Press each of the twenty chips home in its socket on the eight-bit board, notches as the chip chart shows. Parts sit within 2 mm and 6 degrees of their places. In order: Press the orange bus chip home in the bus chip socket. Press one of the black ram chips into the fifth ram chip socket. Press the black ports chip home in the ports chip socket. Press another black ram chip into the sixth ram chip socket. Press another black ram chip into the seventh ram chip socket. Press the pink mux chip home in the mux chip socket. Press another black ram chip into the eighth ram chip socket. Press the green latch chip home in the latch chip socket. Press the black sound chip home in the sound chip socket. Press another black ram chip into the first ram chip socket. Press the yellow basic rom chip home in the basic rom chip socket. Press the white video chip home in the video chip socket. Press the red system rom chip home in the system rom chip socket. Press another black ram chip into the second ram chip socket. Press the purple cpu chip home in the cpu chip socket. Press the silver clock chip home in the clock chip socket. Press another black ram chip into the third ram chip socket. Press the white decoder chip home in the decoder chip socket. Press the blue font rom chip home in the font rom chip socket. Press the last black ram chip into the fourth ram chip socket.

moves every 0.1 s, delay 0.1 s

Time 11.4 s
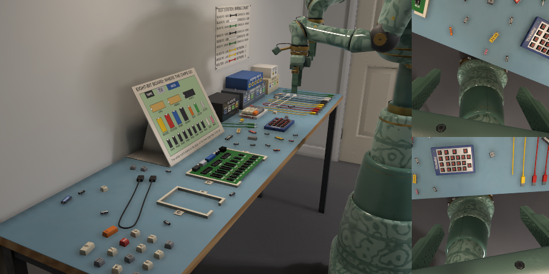C520 R614571685500600499532501595110e666498733 L586590623500600500533500594110e642537578

hold
L499498501
L495493507502501502500e495499499
L488483517505502505500e487497498
L482472527507503508500e479493497
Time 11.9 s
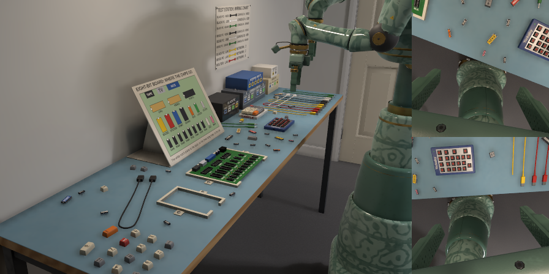C520 R614571685500600499532501595110e666498733 L585589625498600502534499594110e642537578

L479462536509504509500e470489497
L481455542511505510500e463486495
L487450544512507509500e458481493
L495450543511509508500e454475491
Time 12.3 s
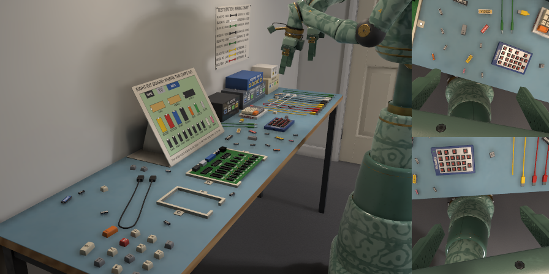C520 R614571685500600499532501595110e666498733 L577572640485598515540492591110e630533576

L503454536509510506500e452469489
L511463525506509502500e452465486
L516473511502507499500e454460484
L518484496498505496500e457457482
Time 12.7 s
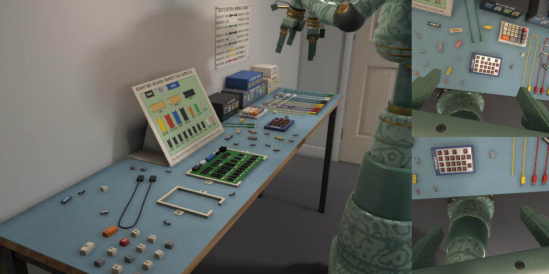C520 R614571685500600499532501595110e666498733 L578555653481594527552486584110e611521571

L517493482495502494500e462454480
L514501469492498492500e468454479
L510504460489494492500e473455479
L506506456489492491500e479459480
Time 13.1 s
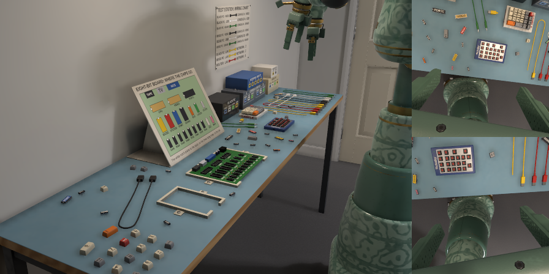C520 R614571685500600499532501595110e666498733 L585553644489598519551490585110e596503563

L504505457489490492500e485464482
L503503461490490493500e489468485
L502502468492491494500e493476488
L501501478495493496500e496484491
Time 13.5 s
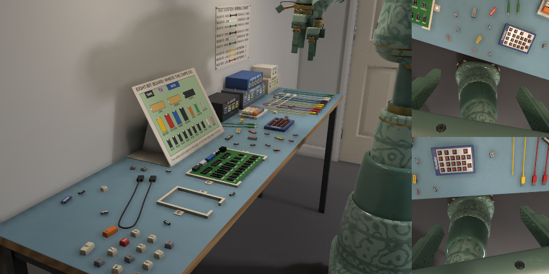C520 R614571685500600499532501595110e666498733 L586555628497600504538498592110e589487555

L501500488497496498500
hold
hold
L500499500
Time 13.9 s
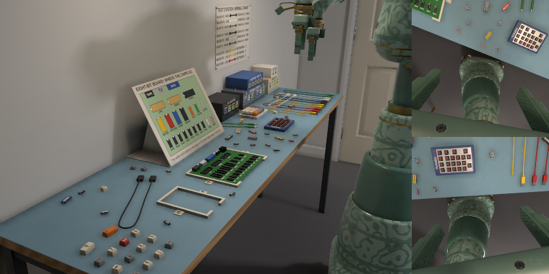C520 R614571685500600499532501595110e666498733 L586556623500600500533500594110e588483553

hold
hold
R504495509500505500500
R507491520500510500500
R511486531500516500500
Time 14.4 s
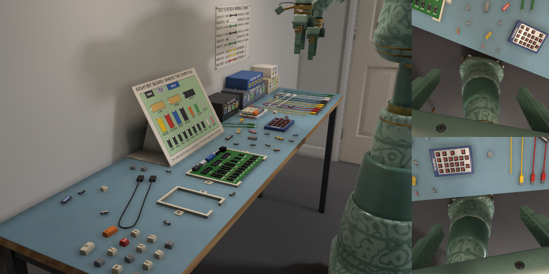C520 R615569687500600499537501593110e667497734 L586555623500600500533500594110e588483553

R514483539500519500500
R516480546500521500500
R516479549501521500500
R515481546501520500500
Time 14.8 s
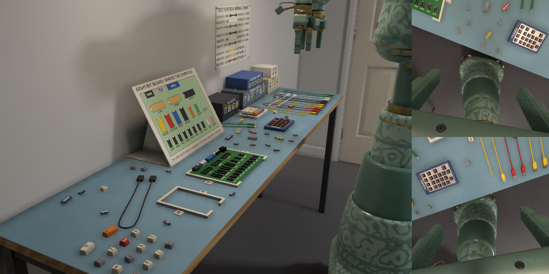C520 R620562704500600499561501580110e678492742 L586555623500600500533500594110e588483553

R513483539500518500500
R510487530500514500500
R507491521500510500500
R503496510500506499500
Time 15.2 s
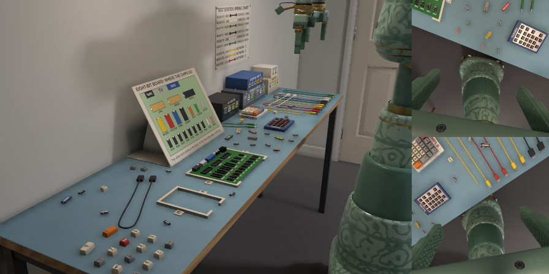C520 R625556719499600500578501563110e690485747 L586555623500600500533500594110e588483553

hold
hold
hold
R501499500
